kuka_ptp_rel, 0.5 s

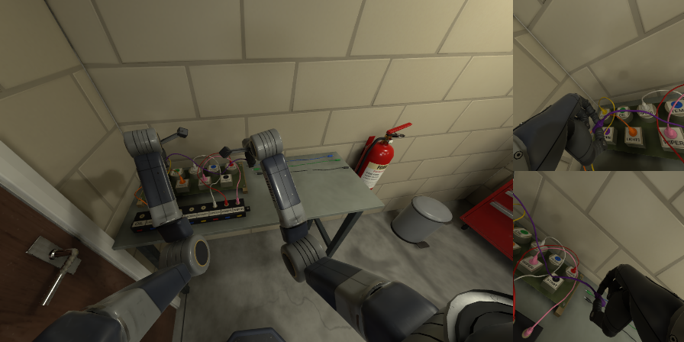R joints -18 51 -4 84 -8 -84 9, 634 -20 222, 25 3 -97, 95 16 25, 2, tips 18 34 106, 18 57 108, 7 45 65, -10 42 57, -22 41 52. L joints -12 54 25 84 -33 -83 12, 648 298 223, 23 4 -97, -80 -55 -21, 1, tips 18 -34 106, 18 -57 108, 6 -44 64, -10 -42 58, -22 -42 52. Torso joints 605. Base. Camera 119 -6 625, 75 -6 -66, -8 -100 0

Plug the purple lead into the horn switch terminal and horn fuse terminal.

R: PTP_REL {A1 -8.93, A2 -3.75, A3 3.27, A4 1.46, A5 -0.23, A6 4.85, A7 18.62}
R: GRIP(0.5)
L: PTP_REL {A1 3.07, A2 -1.90, A3 8.24, A4 -0.25, A5 12.09, A6 8.73, A7 4.05}
L: GRIP(0.0)
